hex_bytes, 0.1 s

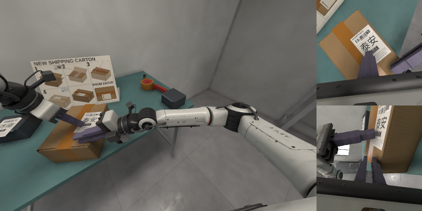R -283 339 212, -95 28 -10, 28 96 3, 13. L -327 343 283, 16 93 33, 90 0 -44, 0. Base. Camera 1283, 0 65 76, 100 0 0

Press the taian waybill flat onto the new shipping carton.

8067F87FE800800800E387F18177B6800800800FFF800800800
